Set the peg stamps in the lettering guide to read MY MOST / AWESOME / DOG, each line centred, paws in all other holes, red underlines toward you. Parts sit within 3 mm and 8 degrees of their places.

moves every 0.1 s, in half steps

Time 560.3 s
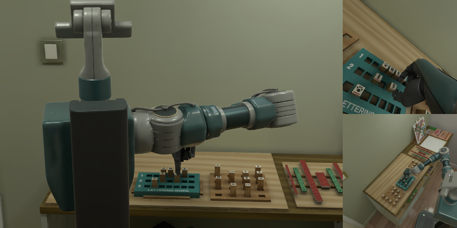C518 R509688685500600500511500599012t515528624i515566625m507543572r490540563l478540558e572616616

R573470504500550500500m500500502r500500502
R598484504500564500500r500500502
R618492505500574498500r500500502
R631498504500578498500
R635500505500582498500
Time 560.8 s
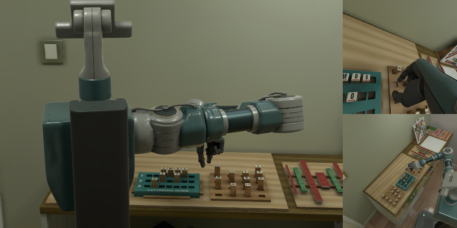C518 R534684686500600500561500579012t515528624i515566625m507543574r490540566l478539559e576618609

R635500505500582498500
R635498505500582498500
R627502505500576498500
R613508504500568498500
R588516502500554498500
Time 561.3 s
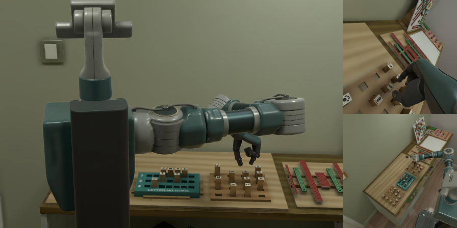C518 R566685688500600500597500524012t515528624i515566625m507543574r490540566l478539559e576618608

R562524501500540498500
R535522501500524498500
R515514500
hold
hold
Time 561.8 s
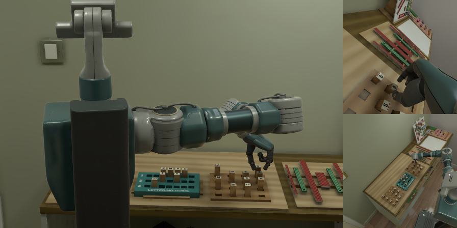C518 R575689688500600500600500505012t515528624i515566625m507543574r490540566l478539559e575619611

hold
R499514498
R499530498499500498500t500502500i500497500
R499536498t500505500i500495500
R497528497
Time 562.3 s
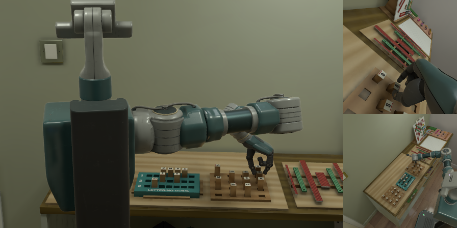C518 R576694688501600499600499505009t515530624i515564626m507543574r490540566l478539559e574619612

Rt500504500i501495500
R499504498t500501499i500497499
Rt501506498i501492497m500500499r500500499l501500499
Rt501512496i502488495m500500497r500500497l501500497
Rt501514496i502487496
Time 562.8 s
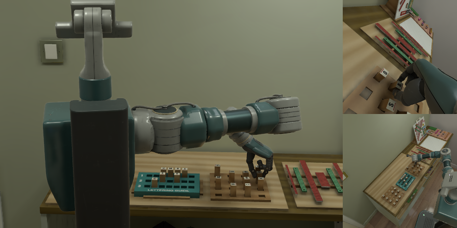C518 R575696688501600499600499505005t515531624i516560625m507543573r490540565l479539558e574620613

R499488498m500500497r500500497
R499470498t502514496m500500497r500500497l501500498
R495446497m500500497l501501498
R488426497m500500497r500500497l500500498
R471424499m500500497r500501497l500500498
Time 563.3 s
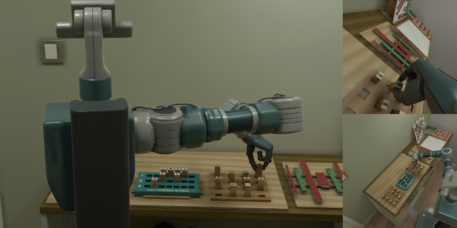C518 R575687688501600500600499505005t515532624i516560625m507544568r490540560l479540554e575618611

R451436498500502500500
R420460496500504500500m500500497r500501498l500501498
R394480496500506500500
R373496495e470490561
R363500494500504500500m500501498r500501499l500501499e461488571
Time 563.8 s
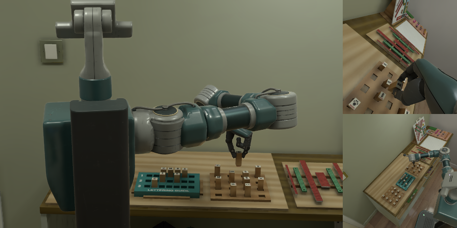C518 R554678688501600500600499502005t515532624i516560625m507544564r490541557l479541552e571617618

R357498495500506500500e451486580
R357498493500506502500
R357498495500506502500r499501499e433484584
R357500493e418464586
R355500494500504500500e399440588
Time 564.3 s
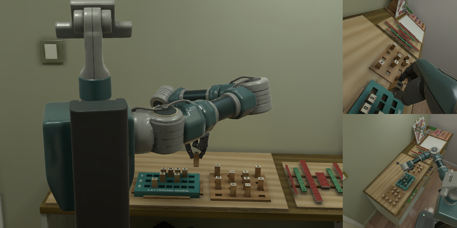C518 R519678687501600500600499497005t515532624i516560625m507545563r490542556l478542551e556612640

R357498495500506500500e389440581
R368500493500506502500e386450568
R382504493500504502500e395470554
R406512495500504502500e418490539
R433520495
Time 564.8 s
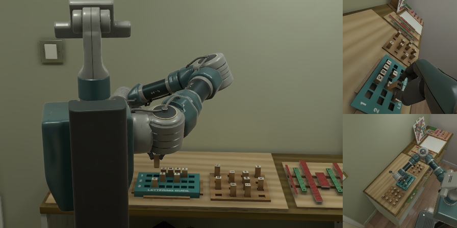C518 R488679686502600500600498493005t515532624i516560625m507545563r490542556l478542551e529601656

R461520498
R482510497
hold
hold
hold
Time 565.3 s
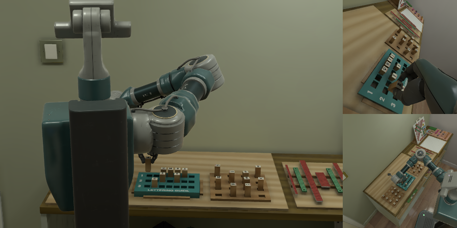C518 R483682686501600500600499493005t515532624i516560625m507545563r490542556l478542551e525603658

R499514496500500498500
R497530495503500497500
R497542495
R497542495
R499538496
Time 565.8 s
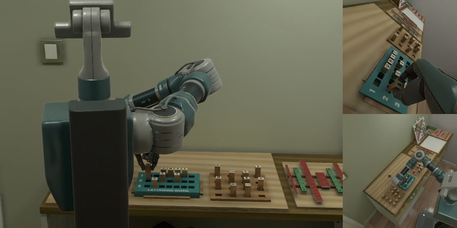C518 R483689686502600501600498493005t515532624i516560625m507545563r490542556l478542551e523607659

R499532498
R498526500
R499522498
hold
R499504498
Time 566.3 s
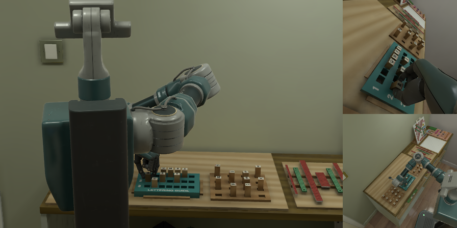C518 R483695686502600501600498493005t515532624i516560625m507545563r490542556l478542551e522610660

hold
hold
R499500498t501507498i501494498
R499502498t500499500i500499500
Ri500501500
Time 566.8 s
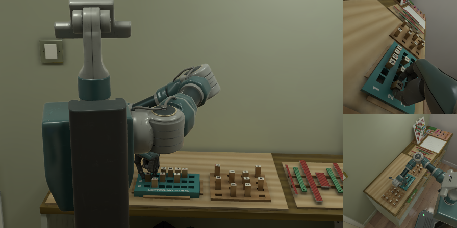C518 R483696686502600501600498493007t515531624i515561625m507545563r490542556l478542551e522611660

Rt500498500i500502500
Rt500498500i500502500
R499500498500500498500t500498500i500502500
Ri500502500m500500501r500500501l500500501
Rm500499505r500500503
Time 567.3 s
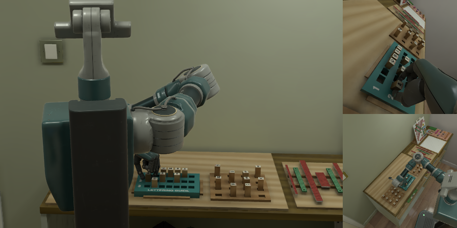C518 R483696686503600501600497493011t515529624i516564625m507545563r490542557l478542552e522611660

R500486498i499502500m500499504r500499503l501498505
R500464498m499499507r500498507l500499504
R491446502i500501500m499500504r500499505
R478444507500498500500m499501504l501498503
R457454514t500499500m500501503r500500502l501499503
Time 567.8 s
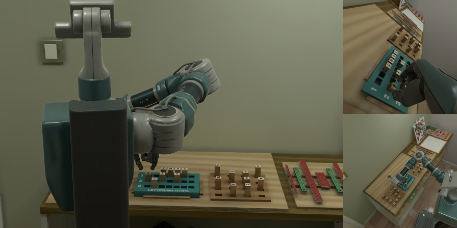C518 R481686687503600501600497494012t515529624i515566626m506544571r490541564l478539557e522607660

R434470523500498500500r500500502l501499503
R414484532500496502500m500500502r500500502
R395494539500494502500m500500502
R386498541
R382498542502496500500
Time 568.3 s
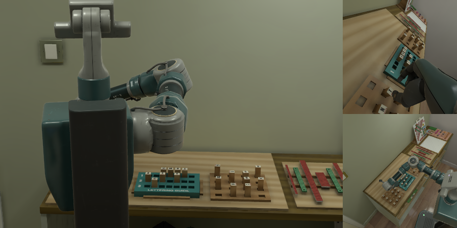C518 R457683696502600500600498497012t515528624i515566626m506544574r490540566l479539559e502608664

R384498543501496502500
R385498545501494502500
R391502540501494502500
R402506537e385548475
R423516528502496500500
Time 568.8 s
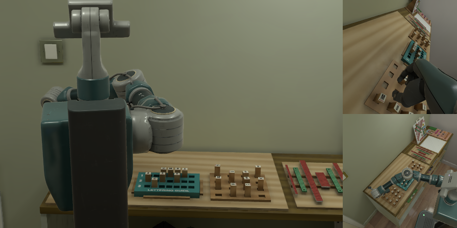C518 R430684707501600500600499500012t515528624i515566626m506544574r490540566l479539559e472615661

R448526520e425562471
R468526511
R489516503
hold
R502498499
